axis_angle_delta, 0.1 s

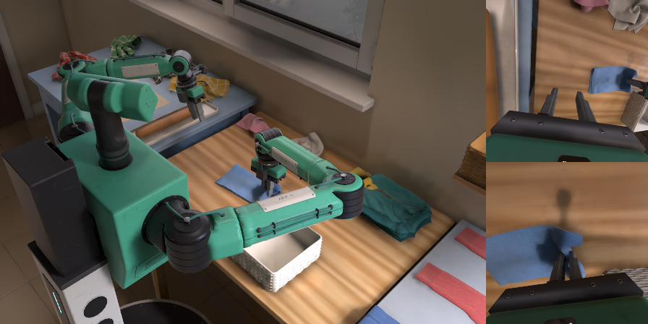R 546 -44 38, -1 -1 -100, 11 -99 1, 9. L 538 306 174, 8 -26 -96, -3 -96 26, 36. Base. Camera -336 -861 1114, 54 57 -62, 73 -69 0

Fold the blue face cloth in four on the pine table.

right position: -0.1 1.4 1.9; rotation: -1.00 -0.09 0.00 2.3; gripper: 0.5
left position: 0.0 0.0 0.0
